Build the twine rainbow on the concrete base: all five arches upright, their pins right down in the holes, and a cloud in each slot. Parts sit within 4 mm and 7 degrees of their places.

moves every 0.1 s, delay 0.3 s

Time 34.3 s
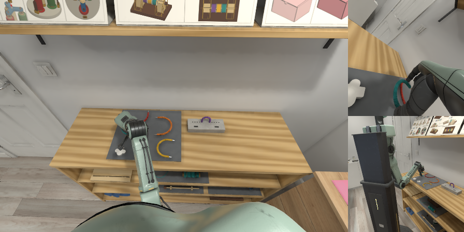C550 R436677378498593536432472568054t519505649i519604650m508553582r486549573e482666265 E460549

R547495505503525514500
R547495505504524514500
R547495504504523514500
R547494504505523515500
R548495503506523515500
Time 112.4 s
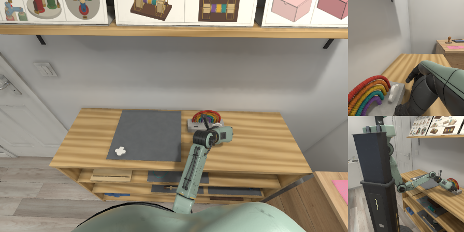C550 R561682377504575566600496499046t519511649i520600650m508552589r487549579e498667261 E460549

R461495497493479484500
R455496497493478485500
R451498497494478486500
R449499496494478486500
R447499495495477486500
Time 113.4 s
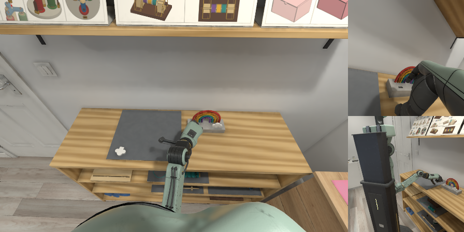C550 R517677370509587549552454572046t519511649i520601650m508552589r487549579e490670238 E460549

R448501491498477486500
R448502491498477485500
R448502491498477485500
R448502490498477486500
R448503490499476486500
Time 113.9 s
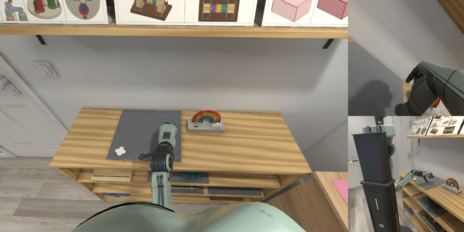C550 R488677365514586549502451587046t519511649i520601650m508552589r487549579e490670230 E460549

R448503489500476486500
R447503488500476487500
R448503488500476487500
R449504487501477486500
R451505486502477486500
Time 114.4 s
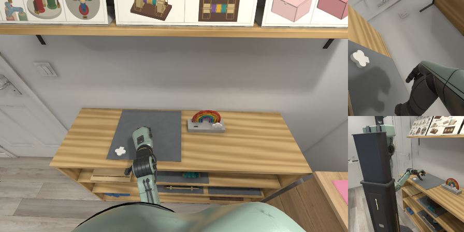C550 R459678360518582555451459577046t519511649i520601650m508552589r487549579e492670229 E460549

R456505486502477486500
R461505487502477485500
R468506489503478484500
R476507491504480485500
R487507495503485488500
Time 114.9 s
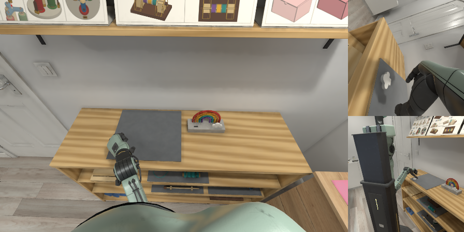C550 R433680353515575565414477546046t519511649i520601650m508552589r487549579e492670233 E460549

R496505498502490491500
R499503500500494495500
R500501500500497498500
hold
R500500500
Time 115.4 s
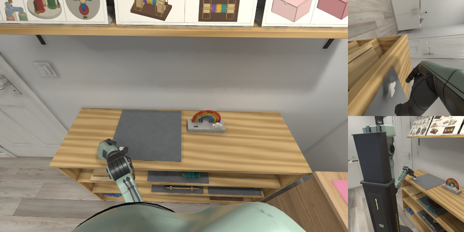C550 R424683350513567573402498519046t519511649i520601650m508552589r487549579e491670237 E460549

hold
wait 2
R500511500
R501522499499500500500
R501523499
R500518500
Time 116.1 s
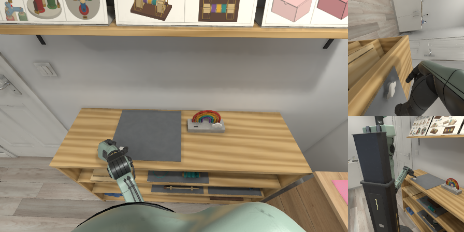C550 R424683350512567574401499517046t519511649i520601650m508552589r487549579e490670237 E460549

R500513500
R500509499
R500504499
hold
hold
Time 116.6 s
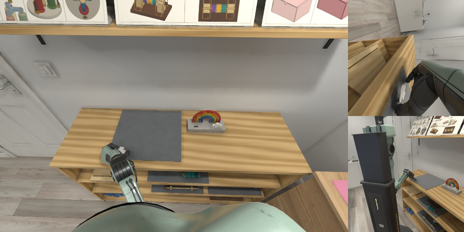C550 R425693350512567573401499517046t519511649i520601650m508552589r487549579e492670235 E460549

Rt502502500i500499500
Rt502506500i500496500
hold
Ri501495500
Rt502505500i501495500
Ri501495500
Rt502505500i501495500
